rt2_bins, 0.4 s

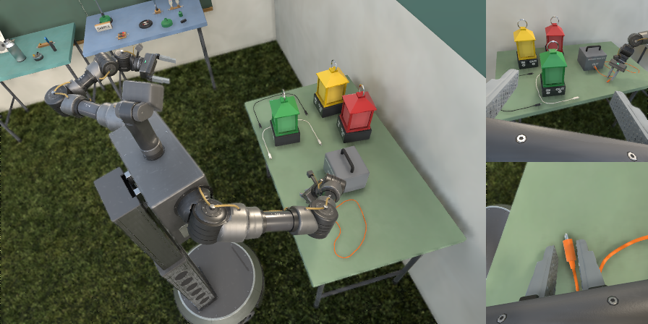R 554 -141 38, -7 57 -82, 99 12 0, 24. L 314 505 516, 72 -63 -29, -68 -72 -13, 110. Base. Camera 12 -708 1374, 25 54 -80, 82 -56 -13

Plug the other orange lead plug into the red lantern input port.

0 128 130 112 128 128 128 200 128 128 128 128 128 128 0 128 128 128
